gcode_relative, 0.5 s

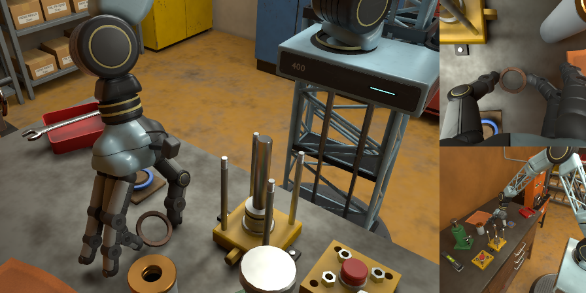R 718 -11 927, 11 34 -93, 99 -10 8, 53, tips 0 -39 175, 30 100 174, 0 38 178, -30 104 173. Base. Camera 1010 342 1398, -65 -49 -58, -61 79 0

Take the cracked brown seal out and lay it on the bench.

G91 G1 X0.0 Y0.0 Z0.0 A0.0 B0.0 C0.0 S56.3
M100 (thumb) 0.0 -6.8 0.5
M100 (middle) 0.0 9.8 1.5
M100 (ring) 0.0 -6.1 4.2
